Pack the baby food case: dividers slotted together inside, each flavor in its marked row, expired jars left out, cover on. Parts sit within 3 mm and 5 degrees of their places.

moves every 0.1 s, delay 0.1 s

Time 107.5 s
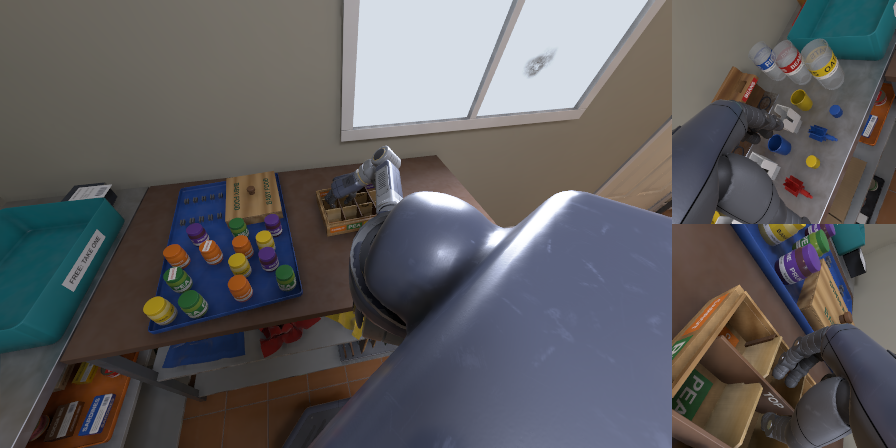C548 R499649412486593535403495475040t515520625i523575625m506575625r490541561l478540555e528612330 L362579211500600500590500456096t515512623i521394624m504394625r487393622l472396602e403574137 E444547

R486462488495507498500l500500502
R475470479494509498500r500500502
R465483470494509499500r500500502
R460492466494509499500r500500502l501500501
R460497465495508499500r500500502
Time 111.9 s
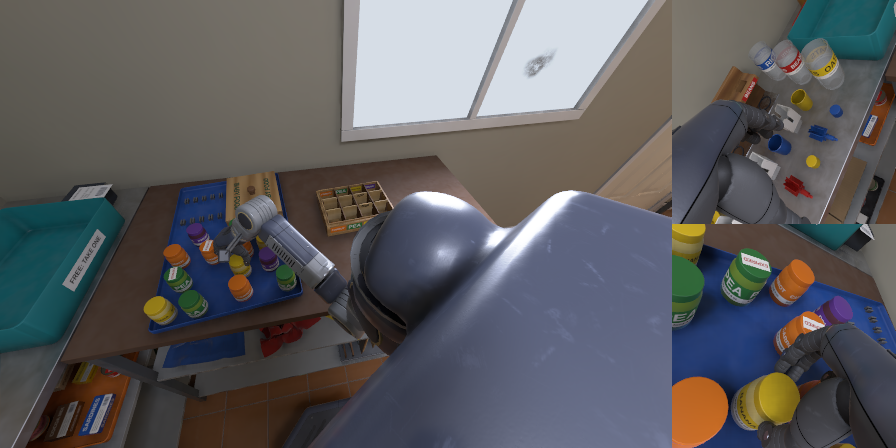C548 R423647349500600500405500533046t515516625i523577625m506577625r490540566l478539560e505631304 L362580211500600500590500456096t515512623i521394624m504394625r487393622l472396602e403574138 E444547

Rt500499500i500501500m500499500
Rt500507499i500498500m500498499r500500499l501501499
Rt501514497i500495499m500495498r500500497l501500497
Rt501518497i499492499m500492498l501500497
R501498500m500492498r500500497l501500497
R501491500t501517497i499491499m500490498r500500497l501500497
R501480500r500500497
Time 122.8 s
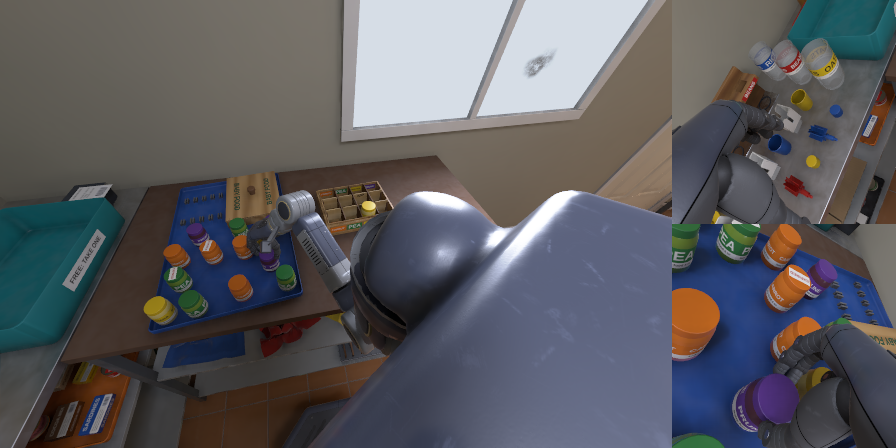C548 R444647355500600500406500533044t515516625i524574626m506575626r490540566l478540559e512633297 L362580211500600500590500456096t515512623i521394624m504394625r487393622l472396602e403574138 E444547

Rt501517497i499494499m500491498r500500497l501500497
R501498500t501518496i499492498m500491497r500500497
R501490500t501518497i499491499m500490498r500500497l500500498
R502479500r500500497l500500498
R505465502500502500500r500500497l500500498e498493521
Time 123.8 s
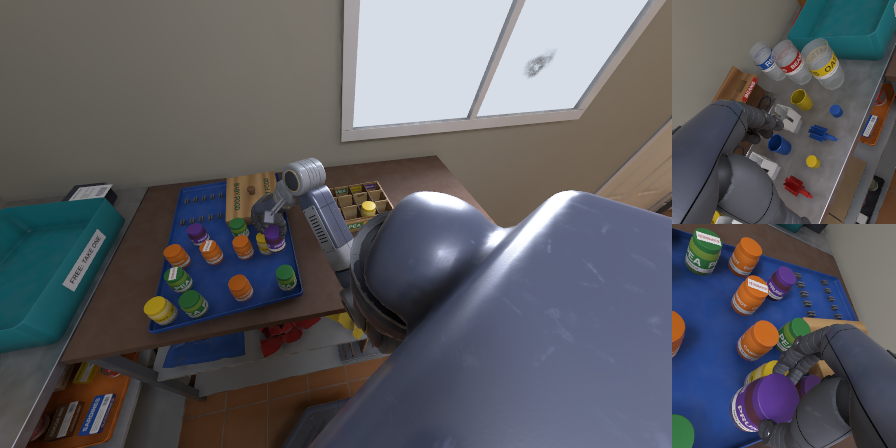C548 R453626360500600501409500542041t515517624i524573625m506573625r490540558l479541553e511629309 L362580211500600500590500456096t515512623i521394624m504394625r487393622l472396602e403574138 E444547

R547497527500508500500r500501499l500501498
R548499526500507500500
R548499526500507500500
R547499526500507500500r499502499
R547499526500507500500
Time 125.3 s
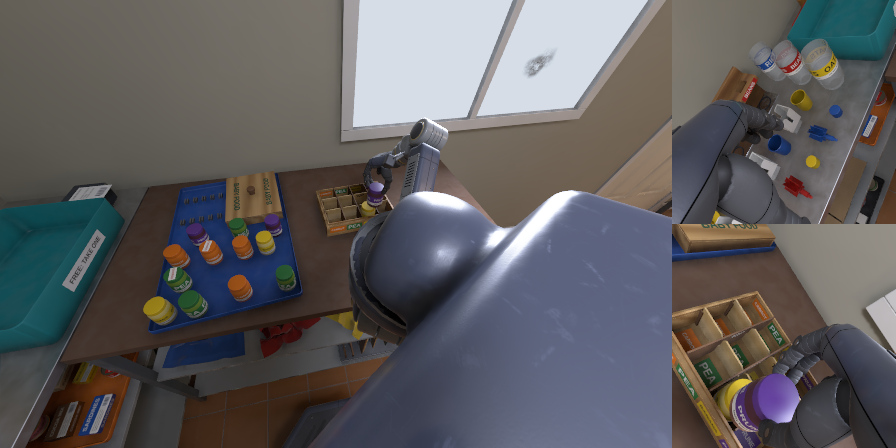C548 R530624403500600500434500575041t515517624i524573625m506573625r490543556l478542551e533615326 L362580211500600500590500456096t515512623i521394624m504394625r487393622l472396602e403574137 E444547

R514509506
R505506501500501499500
R501501500
R499499499
hold
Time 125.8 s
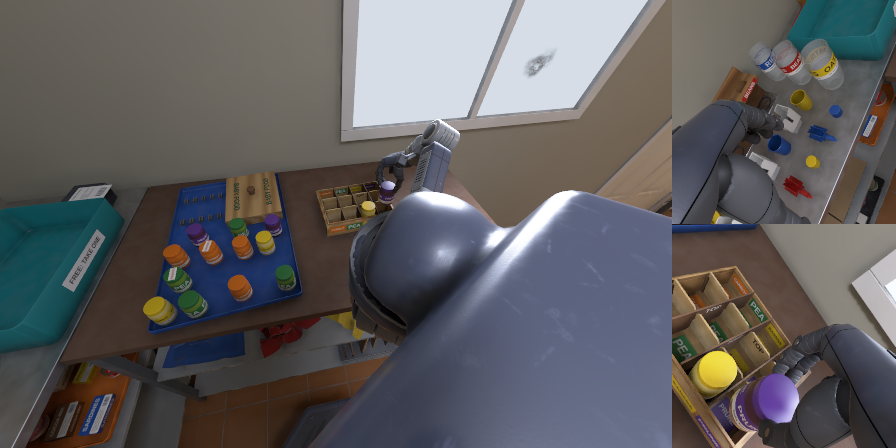C548 R538627408500600500437500578041t515517624i524573625m506573625r490543556l478542551e536613327 L362580211500600500590500456096t515512623i521394624m504394625r487393622l472396602e403574137 E444547

hold
hold
R500498498
hold
R500498498
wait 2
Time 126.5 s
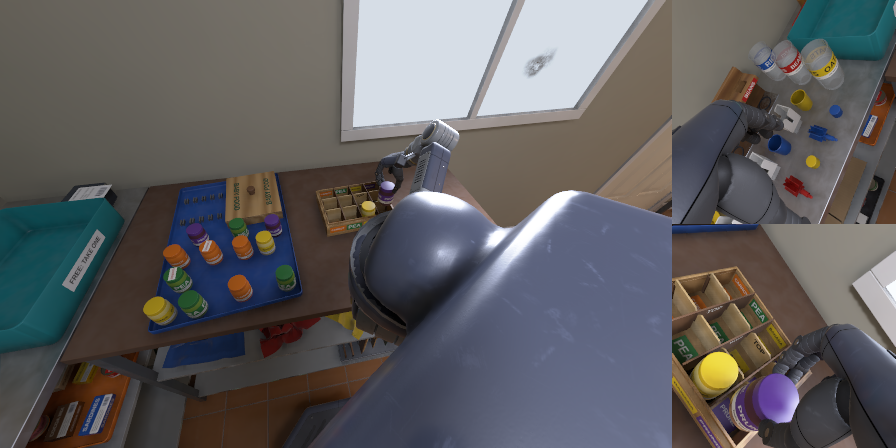C548 R538627407500600500437500578041t515517624i524573625m506573625r490543556l478542551e536613327 L362580211500600500590500456096t515512623i521394624m504394625r487393622l472396602e403574137 E444547

R500506499501500501500
R501514500502500501500
R501519500
R501521499
R500525499
R500527498
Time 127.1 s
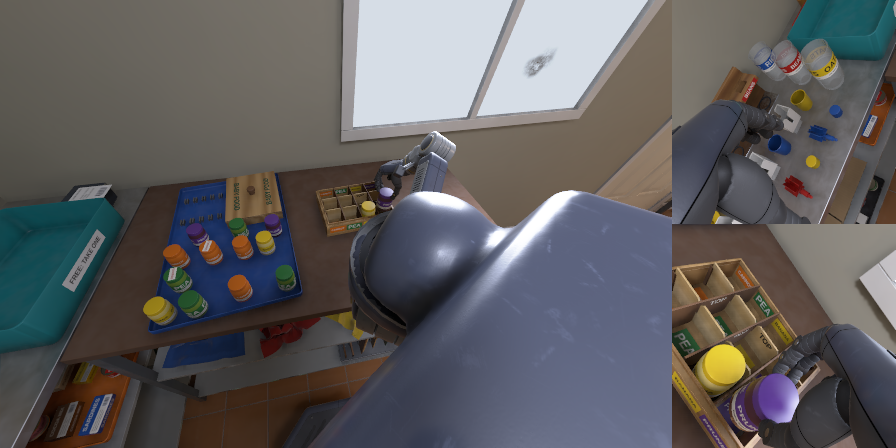C548 R538635408499600502437498578041t515517624i524573625m506573625r490543556l478542551e534616324 L362580211500600500590500456096t515512623i521394624m504394625r487393622l472396602e403574137 E444547

R500521499
R501514499
R501506499
hold
hold
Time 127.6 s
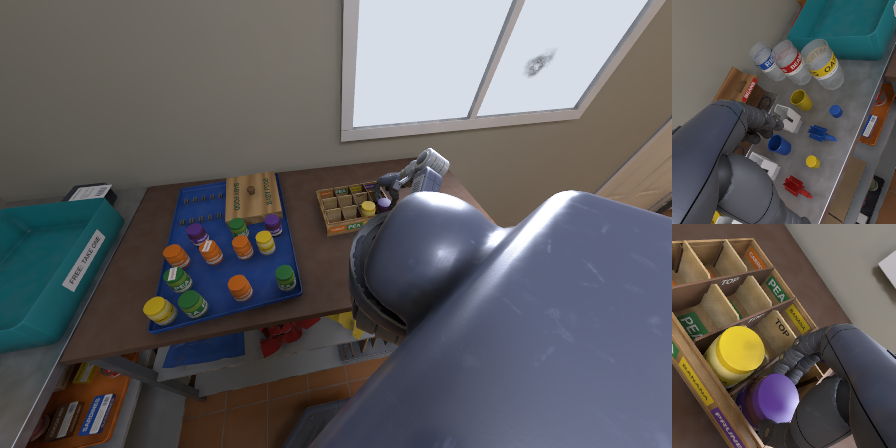C548 R538645408499600502437498578041t515517624i524573625m506573625r490543556l478542551e533619321 L362580211500600500590500456096t515512623i521394624m504394625r487393622l472396602e403574137 E444547

hold
R500500499t500509499i499496500m500495499
Rt501500500i500499500m500499500
Rt500499500i500501500m500502500
Rt500498500i500503500m500503500
Rt500497500i500504500m500504500
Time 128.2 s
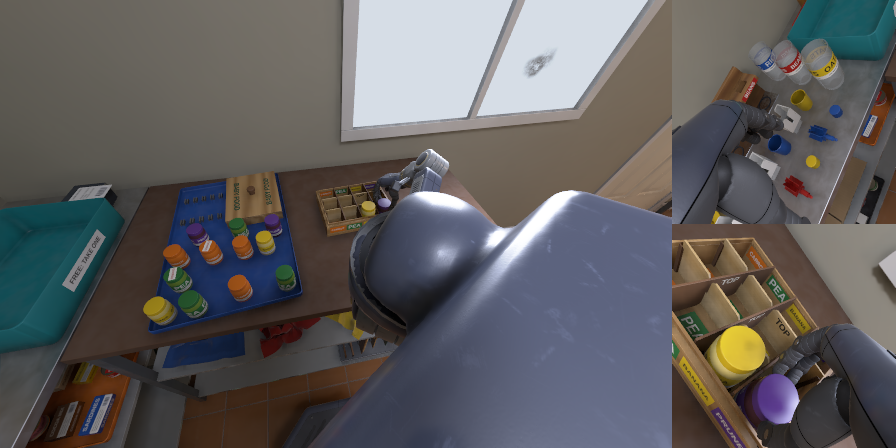C548 R538646408500600502437498578044t515515625i524574626m506574626r490543556l478542551e533619321 L362580211500600500590500456096t515512623i521394624m504394625r487393622l472396602e403574138 E444547

R501496499t500494500i500507500m500507500r500499502l500499501
R500488499t500496500r501497503l501497503
R497481497r500498506l500499504
R487475491500499500500r500499504l500499503
R476473484500498500500t500501500l501499506
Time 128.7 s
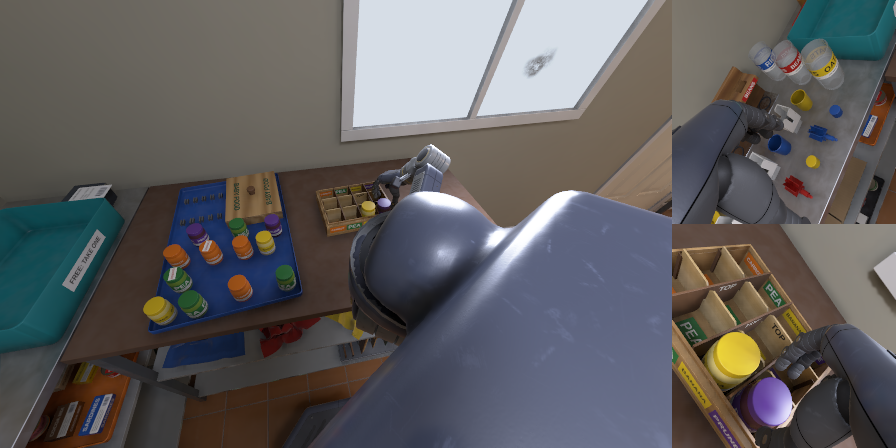C548 R537641407500600502437498578057t515511625i524582626m506582626r490540559l478540553e533618322 L362580211500600500590500456096t515512623i521394624m504394625r487393622l472396602e403574138 E444547

R465482478500498500500r500500502e491511489
R458493474500498500500r500500502
R455499472499497500500r500500502
R455500472499497500500r500500502
R456500473r500500502
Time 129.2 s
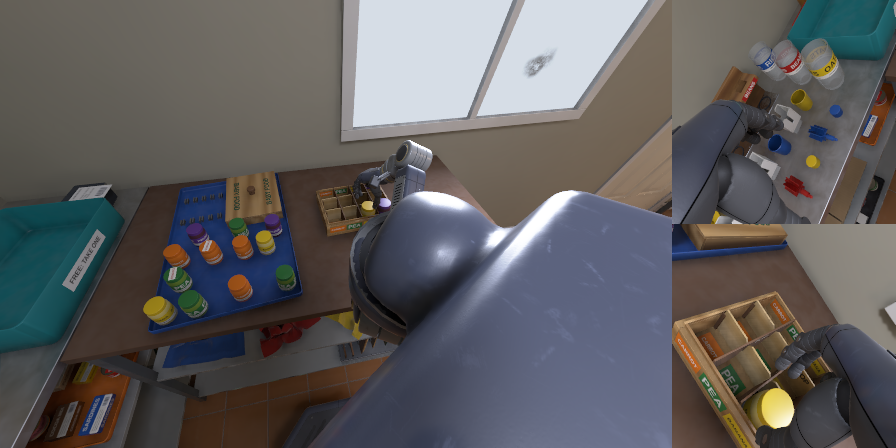C548 R518633396500600502434499575056t515511625i524582626m506583626r490540564l479539559e527625315 L362580211500600500590500456096t515512623i521394624m504394625r487393622l472396602e403574138 E444547

R456499473500498501500r500500502
R456499472500497501500
R456500472499497500500
R456500473499497500500
R455500473
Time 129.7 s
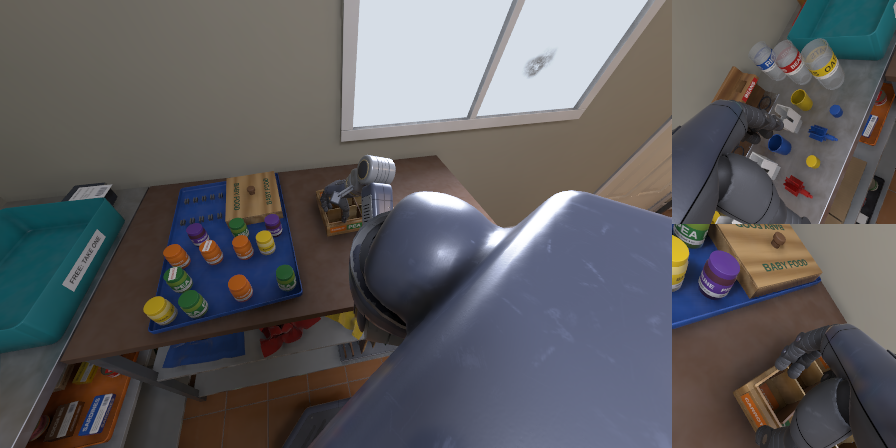C548 R493633381500600501431499572056t515511625i524582626m506583626r490540566l479539559e519631305 L362580211500600500590500456096t515512623i521394624m504394625r487393622l472396602e403574138 E444547

R456500473500498500500
R456500473500497500500
R456500473500497501500
R456499473500497501500
R456499473
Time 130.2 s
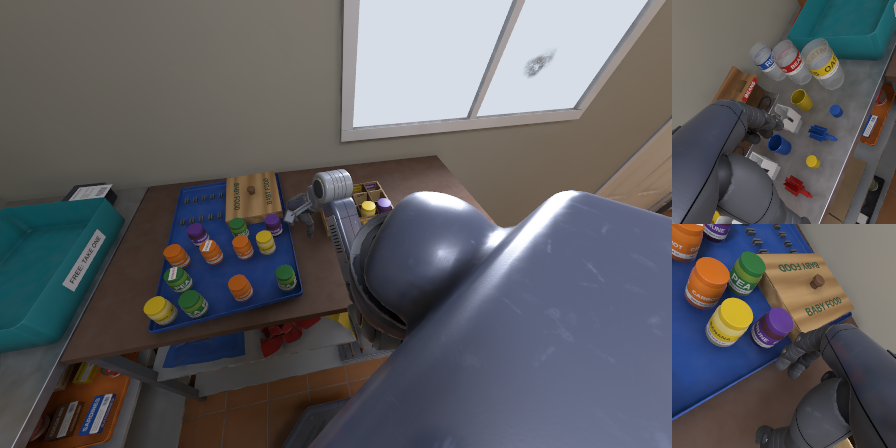C548 R467634366500600501427499568056t515511625i524582626m506583626r490540566l479539559e514633298 L362580211500600500590500456096t515512623i521394624m504394625r487393622l472396602e403574138 E444547

R456500473499498500500e495499504
R456500473500497500500
R457500474500497500500
R456500473
R456499473500498501500
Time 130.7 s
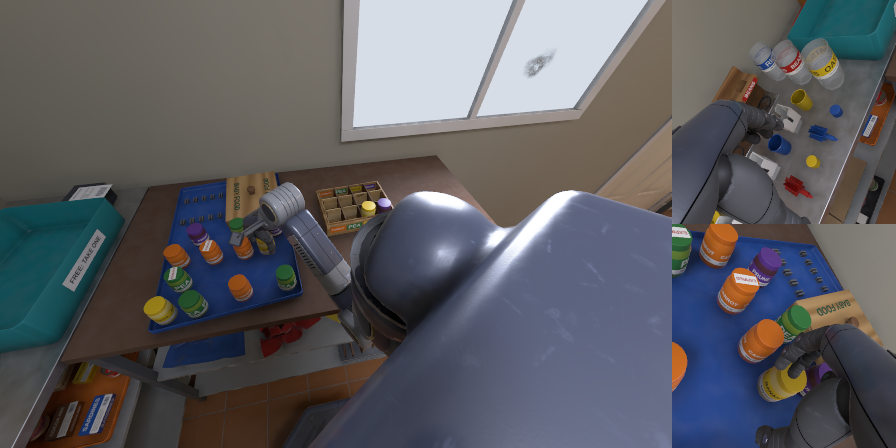C548 R442634351500600501424500565056t515511625i524582626m506583626r490540566l479539559e510632300 L362580211500600500590500456096t515512623i521394624m504394625r487393622l472396602e403574138 E444547

R456499473500497501500
R456499473500497500500
R456499473500498500500
R457500473500498501500
R457500473500497501500
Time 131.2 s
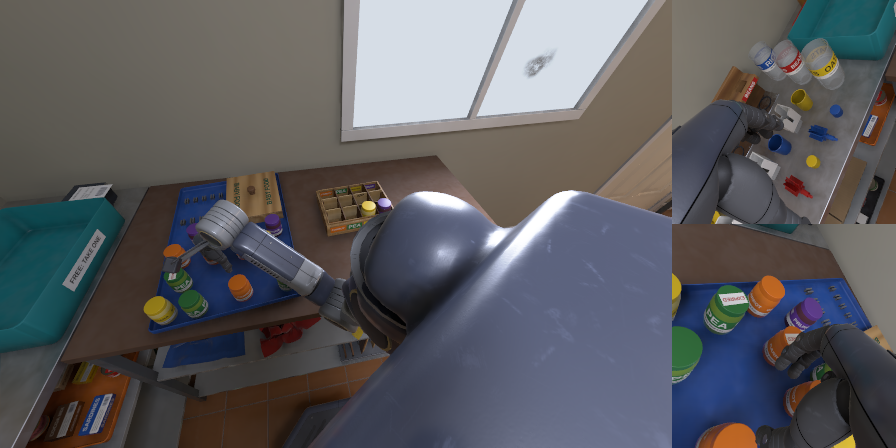C548 R417633337501600501421500562056t515511625i524582626m506583626r490540566l479539559e498629306 L362580211500600500590500456096t515512623i521394624m504394625r487393622l472396602e403574138 E444547

R457499473500497501500
R456499473499498501500e469484508
R457500474499498501500
R459501476500498500500
R464503477500498500500
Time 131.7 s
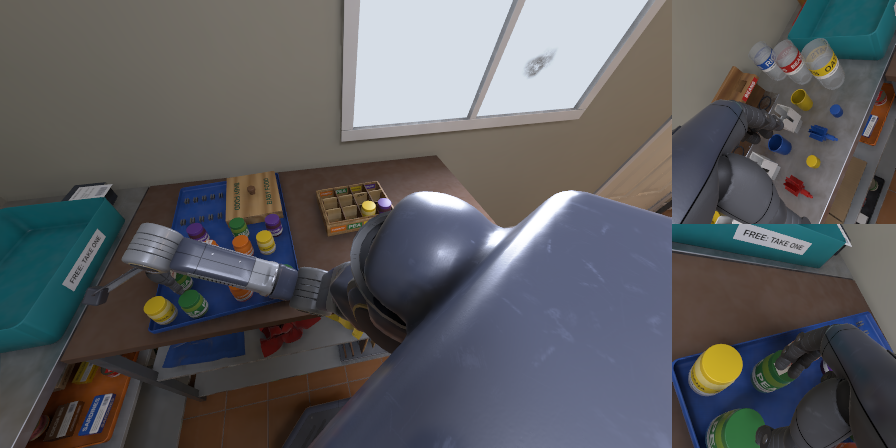C548 R392634322500600500418500558056t515511625i524582626m506583626r490540566l479539559e482621310 L362580211500600500590500456096t515512623i521394624m504394625r487393622l472396602e403573138 E444547

R477509485500498501500
R491513494
R500509499
hold
hold
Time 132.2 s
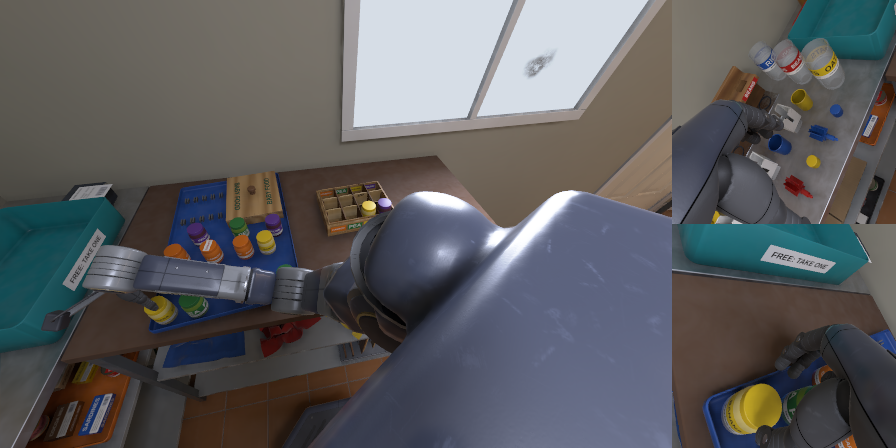C548 R380638315500600500417500556056t515511625i524582626m506583626r490540566l479539559e475617308 L362579211500600500590500456096t515512623i521394624m504394625r487393622l472396602e404573138 E444547

hold
hold
hold
R502499501
R502500502
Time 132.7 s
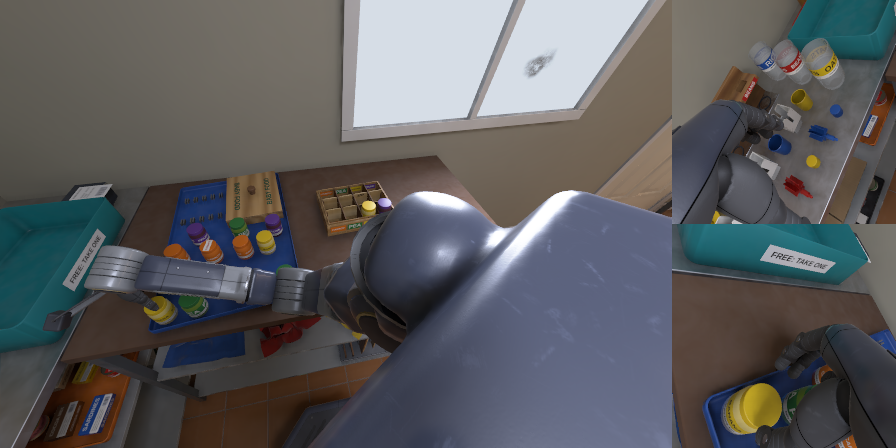C548 R380638315500600500417500556056t515511625i524582626m506583626r490540566l479539559e475617308 L362580211500600500590500456096t515512623i521394624m504394625r487393622l472396602e404573138 E444547

R502500502
hold
hold
R502505499
R502511499
R502513499
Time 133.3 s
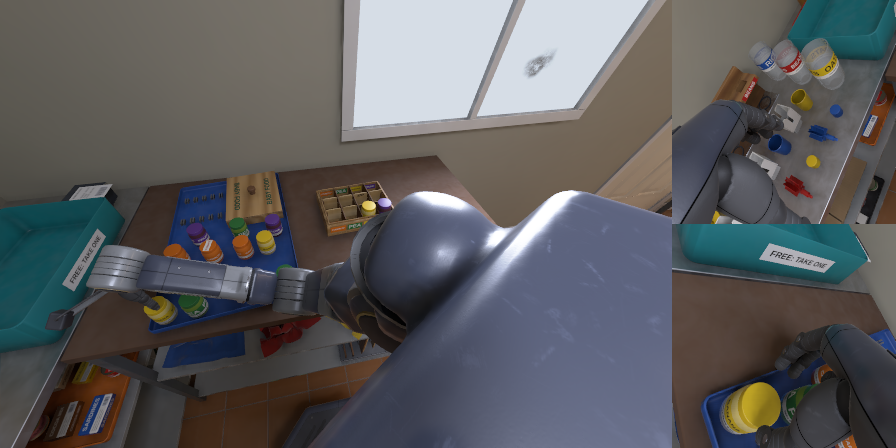C548 R381639315500600500417500556056t515511625i524582626m506583626r490540566l479539559e476618308 L362579211500600500590500456096t515512623i521394624m504394625r487393622l472396602e404573138 E444547

R502513499
R502512500
R501510500
R502506500
hold
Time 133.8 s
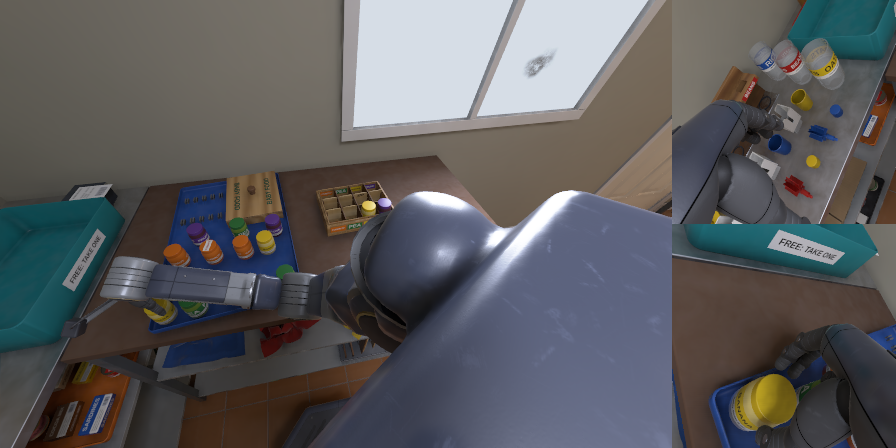C548 R381646315500600500417500556056t515511625i524582626m506583626r490540566l479539559e478620307 L362579211500600500590500456096t515512623i521394624m504394625r487393622l472396602e404573138 E444547

hold
hold
R501500501t500504500i500496500m500495500
Rt500505500i500495500
R501500500i500495500m500494500
Rt500504500i500494500m500494500
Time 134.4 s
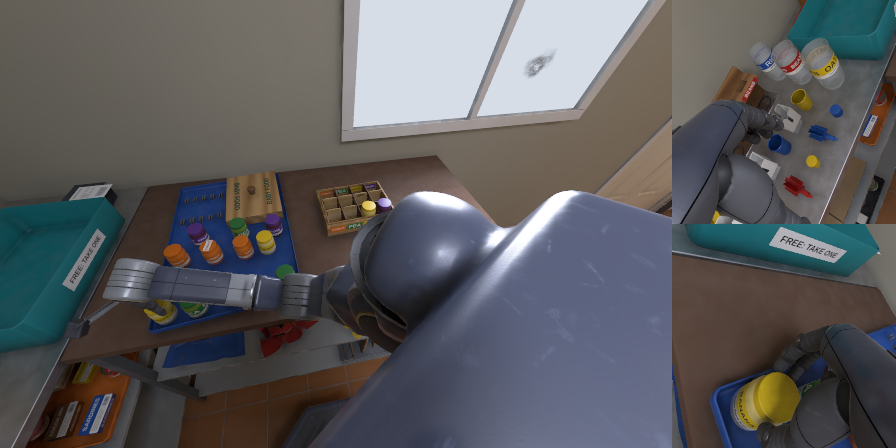C548 R381647315500600500417500556048t515515625i524578626m506578626r490540566l479539559e478620306 L362579211500600500590500456096t515512623i521394624m504394625r487393622l472396602e404573138 E444547

Rt500504500i500494500m500494500
Rt499500500i500494500m500499500
Rt500504499i499498499m500498499
Rt501512498i499496499m500495498r500500498l500501498
Rt502519496i499493498m500492497r500500497l500500497
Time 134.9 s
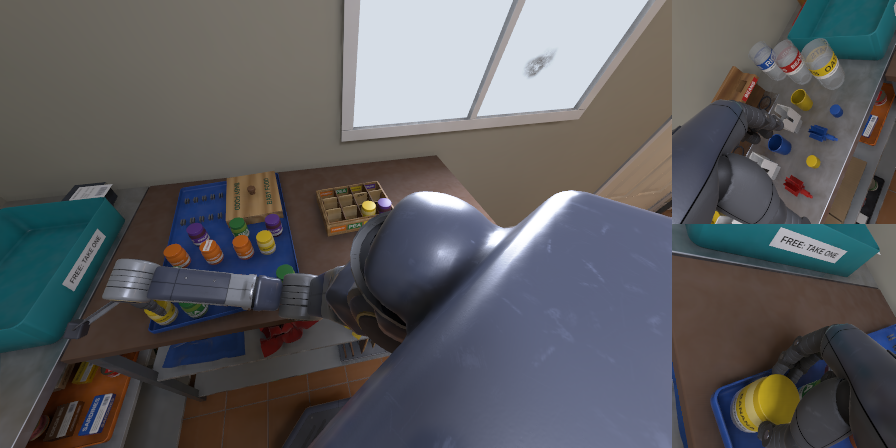C548 R381647315500600500417500556043t515516624i524574626m506575626r490540566l479539559e478620306 L362579211500600500590500456096t515512623i521394624m504394625r487393622l472396602e404573138 E444547

R501497501i499492499m500492498r500500497l501500497
R501489501t501518497i499490499m500491498r500500497l501501498
R501479500i499490498r500500497l501501498
R503466501m500490497r500500497l500500498
R506455504r500500497l500500498
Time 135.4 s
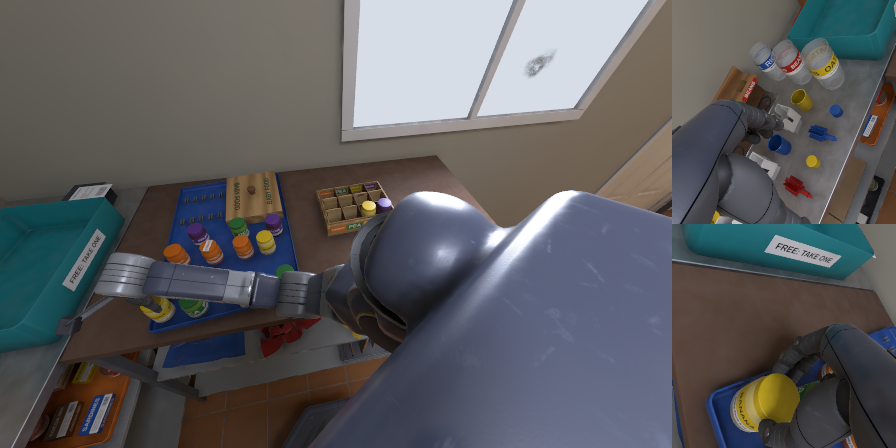C548 R381641315500600500417500556041t515518624i524573626m506574626r490540561l479540555e477619307 L362579211500600500590500456096t515512623i521394624m504394625r487393622l472396602e404573138 E444547

R516455511e496489514
R527463519i499492499r500501497l500501498
R536478527
R541491531500499500500
R544497532i499491498m500492498r500501499l500501499
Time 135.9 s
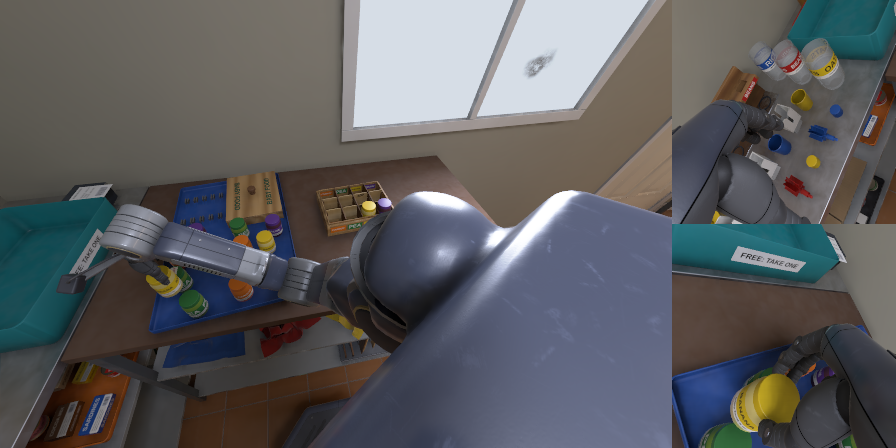C548 R394623324499600500417499556041t515517624i524573626m506574625r490541557l479541552e478617313 L362580211500600500590500456096t515512623i521394624m504394625r487393622l472396602e404574138 E444547

R544498532
R543499532
R543500532r499501499
R543500531500499499500
R543499531e523505503
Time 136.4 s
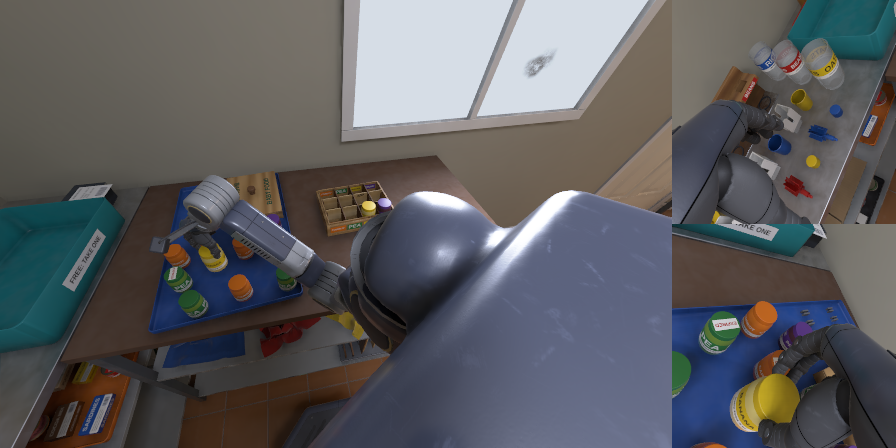C548 R417623342499600501416499555041t515517624i524573625m506574625r490542556l478542551e494624313 L362580211500600500590500456096t515512623i521394624m504394625r487393622l472396602e404574138 E444547

R543499532
R543499532
R542499532
R542499532500499500500
R543499531
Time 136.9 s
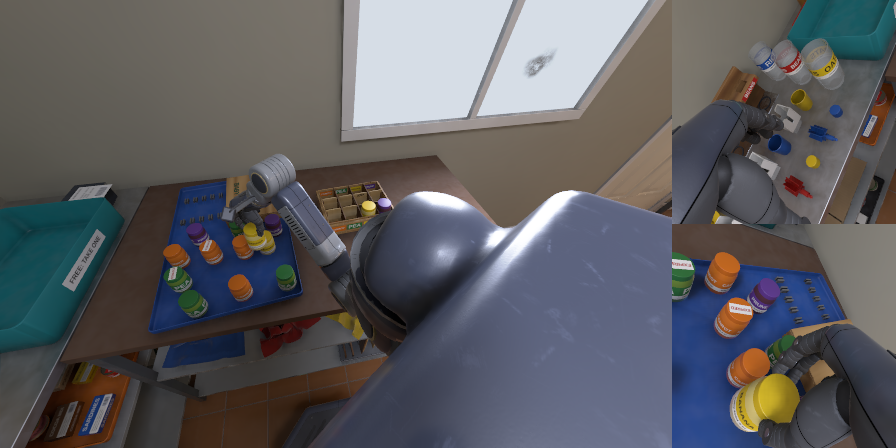C548 R440623360500600501416500554041t515517624i524573625m506574625r490542556l478542551e505626314 L362579211500600500590500456096t515512623i521394624m504394625r487393622l472396602e403574138 E444547

R543499531
R543499531
R543499532
R543499532
R543499531e516492513
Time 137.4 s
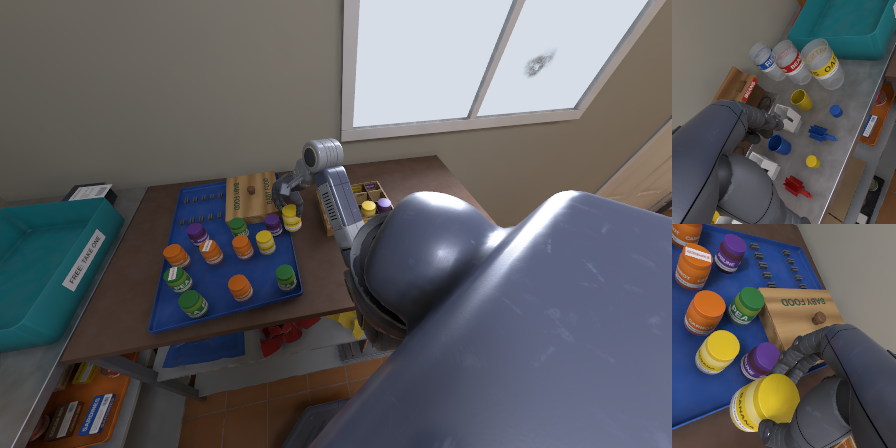C548 R464623377500600500416500554041t515517624i524573625m506574625r490542556l478542551e513625316 L362579211500600500590500456096t515512623i521394624m504394625r487393622l472396602e403574138 E444547

R542498531500499500500
R542498531
R543499531
R543499531
R542499531
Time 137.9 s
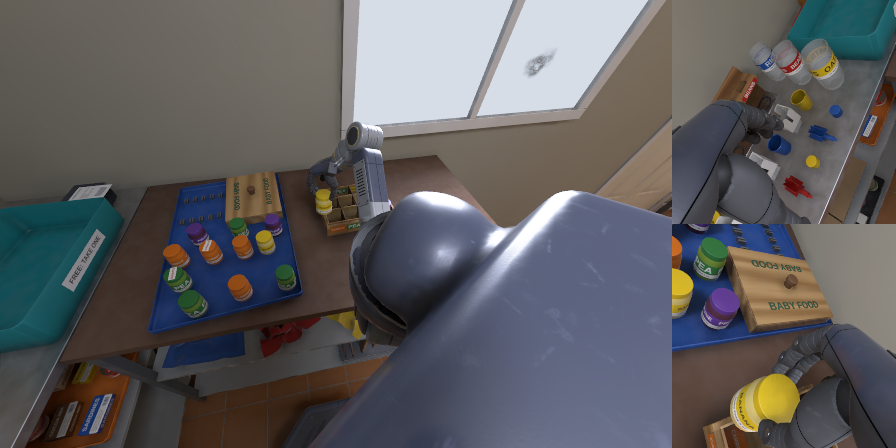C548 R487623394500600500415500553041t515517624i524573625m506574625r490542556l478542551e521620324 L362579211500600500590500456096t515512623i521394624m504394625r487393622l472396602e403573137 E444547

R542498531501500500500
R543498530
R543499530
R540499529
R536499526501499500500
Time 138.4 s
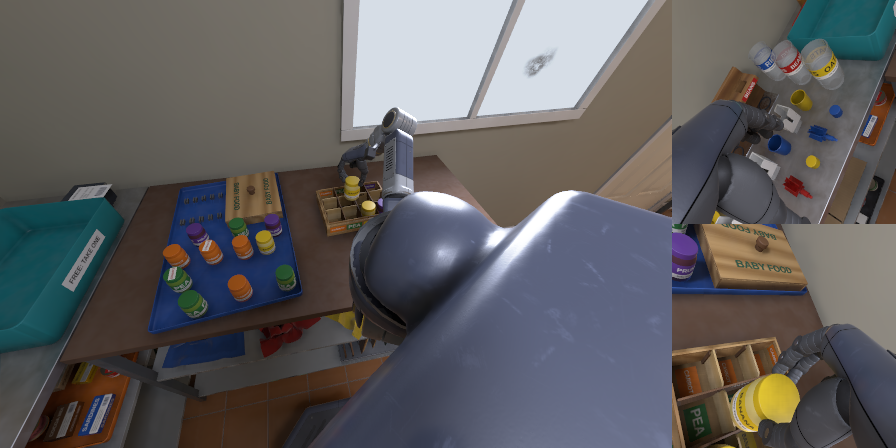C548 R511623412500600500415500552041t515517624i524573625m506574625r490542556l478542551e529609333 L362579211500600500590500456096t515512623i521394624m504394625r487393622l472396602e403573137 E444547

R524504517
R512509508
R504507502500500499500
hold
hold
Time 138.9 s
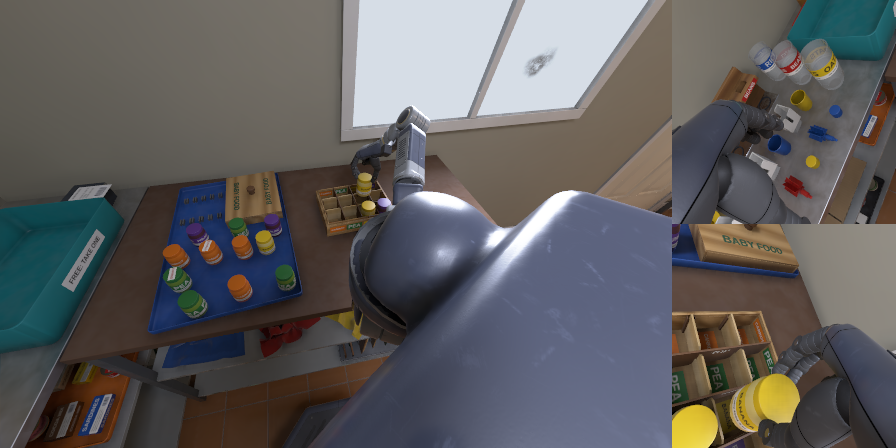C548 R520626419500600500414500551041t515517624i524573625m506574625r490542556l478542551e533601338 L362579211500600500590500456096t515512623i521394624m504394625r487393622l472396602e403573137 E444547

hold
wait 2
R500498498
R499498497
hold
hold
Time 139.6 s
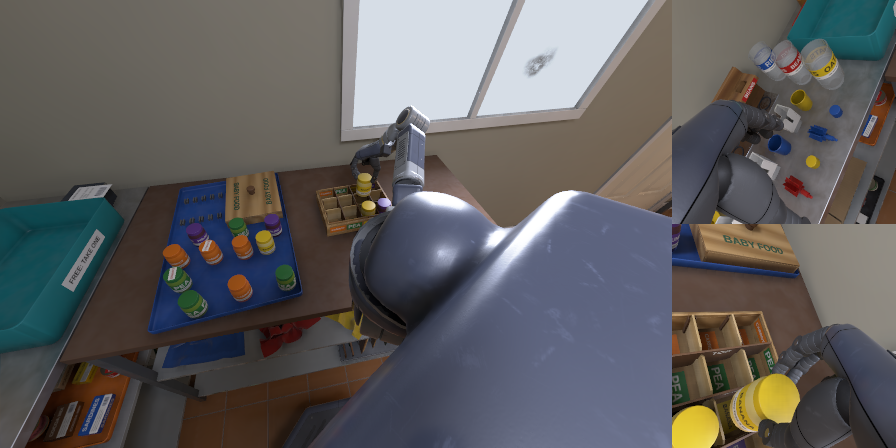C548 R519626418500600500414500552041t515517624i524573625m506574626r490542556l478542551e533602338 L362579211500600500590500456096t515512623i521394624m504394625r487393622l472396602e403573137 E444547

hold
R501506499501500501500
R501514499502500501500t502519496r500501500
R501519498
R501520498
R501524499
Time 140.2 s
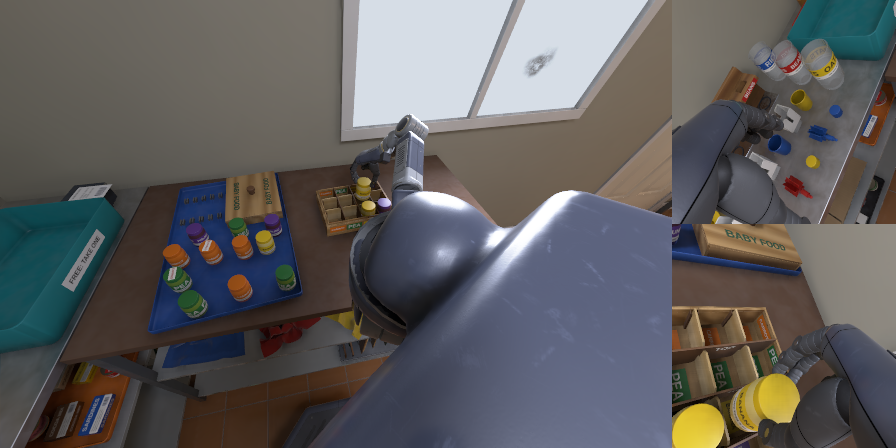C548 R519632418499600502414498551041t516518624i524573625m506574626r490543556l478542551e533604336 L362579211500600500590500456096t515512623i521394624m504394625r487393622l472396602e403573137 E444547

R501527499
R500522499
R500514499
R500506499
R500501498
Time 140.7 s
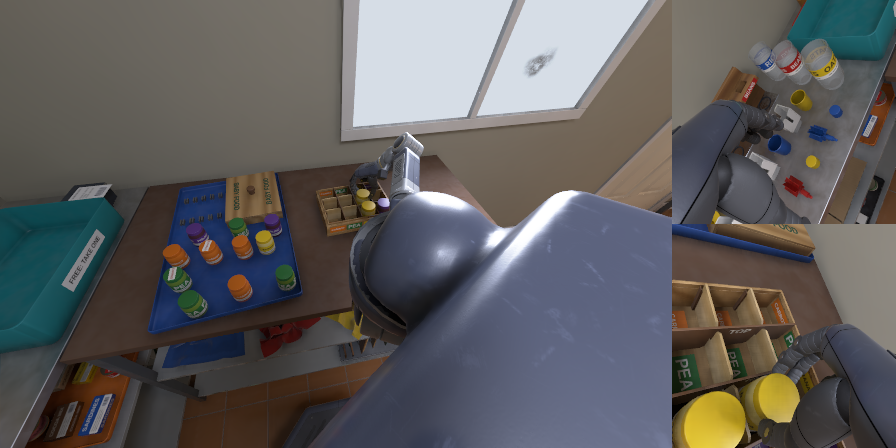C548 R520645418499600502414498551041t516518624i524573625m506574626r490543556l478542551e532608333 L362579211500600500590500456096t515512623i521394624m504394625r487393622l472396602e403573137 E444547

hold
hold
R501499499t501514498i499493499m500493498
Rt500505500i500498500m500498500
Rt500499500i500501500m500501500
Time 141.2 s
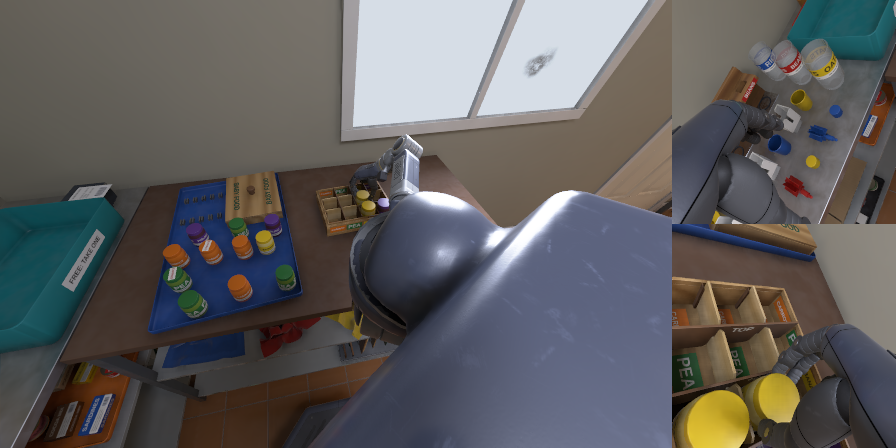C548 R520645418499600502414498551041t516518624i524573626m506574626r490543556l478542551e531608333 L362579211500600500590500456096t515512623i521394624m504394625r487393622l472396602e403573137 E444547

Rt500498500i500502500m500502500
Rt500497500i500503500m500503500
R500496499t500496500i500504500m500504500
R500488499t500496500i499507500m500506500r500498503l501498502
R497481497i499505500r500497504l500499503
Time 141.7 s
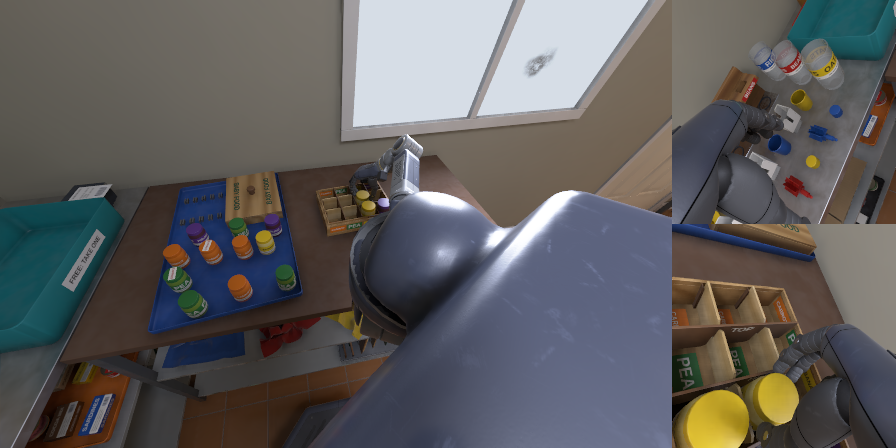C548 R520645418499600502414498552049t516514625i525577626m506578626r490543556l478542551e532608333 L362579211500600500590500456096t515512623i521394624m504394625r487393622l472396602e403573138 E444547

R487475492r500498506l500498506e500502498
R475473485
R464482479499501500500t499500500l500500503
R457494476r500500502l501500502
R455499475r500500502
